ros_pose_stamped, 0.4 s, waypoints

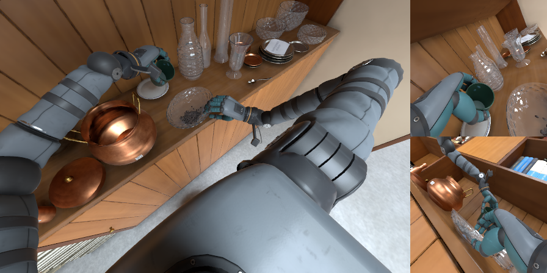R 359 -275 840, 72 42 -55, 37 43 82, 21, tips 15 29 123, 21 67 125, 4 63 125, -12 63 122, -27 65 109. L 541 -209 955, 19 -38 -90, -54 73 -42, 59, tips 15 -11 124, 22 -84 125, 4 -85 125, -13 -83 122, -28 -79 109. Camera 105 -44 1281, 37 -30 -88, -63 -77 0
right_pose: {position: {x: 0.3590, y: -0.2745, z: 0.8398}, orientation: {x: 0.366, y: 0.800, z: 0.389, w: 0.274}}
right_gripper: {position: 0.0210}
right_thumb: {thumb_x: 0.0152, thumb_y: 0.0293, thumb_z: 0.1233}
right_index: {index_x: 0.0213, index_y: 0.0672, index_z: 0.1250}
right_middle: {middle_x: 0.0044, middle_y: 0.0634, middle_z: 0.1249}
right_ring: {ring_x: -0.0125, ring_y: 0.0629, ring_z: 0.1218}
right_little: {little_x: -0.0269, little_y: 0.0652, little_z: 0.1094}
left_pose: {position: {x: 0.5409, y: -0.2088, z: 0.9548}, orientation: {x: -0.300, y: 0.929, z: -0.216, w: 0.032}}
left_gripper: {position: 0.0588}
left_thumb: {thumb_x: 0.0153, thumb_y: -0.0109, thumb_z: 0.1245}
left_index: {index_x: 0.0218, index_y: -0.0841, index_z: 0.1254}
left_middle: {middle_x: 0.0037, middle_y: -0.0854, middle_z: 0.1255}
left_ring: {ring_x: -0.0128, ring_y: -0.0826, ring_z: 0.1219}
left_little: {little_x: -0.0280, little_y: -0.0791, little_z: 0.1091}

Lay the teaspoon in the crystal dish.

right_pose: {position: {x: 0.3450, y: -0.3129, z: 0.8663}, orientation: {x: 0.398, y: 0.793, z: 0.380, w: 0.260}}
right_gripper: {position: 0.0276}
right_thumb: {thumb_x: 0.0158, thumb_y: 0.0258, thumb_z: 0.1243}
right_index: {index_x: 0.0213, index_y: 0.0675, index_z: 0.1253}
right_middle: {middle_x: 0.0036, middle_y: 0.0680, middle_z: 0.1252}
right_ring: {ring_x: -0.0125, ring_y: 0.0689, ring_z: 0.1217}
right_little: {little_x: -0.0278, little_y: 0.0705, little_z: 0.1094}
left_pose: {position: {x: 0.5832, y: -0.1930, z: 0.9429}, orientation: {x: -0.376, y: 0.890, z: -0.246, w: -0.077}}
left_gripper: {position: 0.0438}
left_thumb: {thumb_x: 0.0162, thumb_y: -0.0469, thumb_z: 0.1165}
left_index: {index_x: 0.0211, index_y: -0.0652, index_z: 0.1233}
left_middle: {middle_x: 0.0044, middle_y: -0.0724, middle_z: 0.1235}
left_ring: {ring_x: -0.0125, ring_y: -0.0780, ring_z: 0.1215}
left_little: {little_x: -0.0279, little_y: -0.0790, little_z: 0.1091}
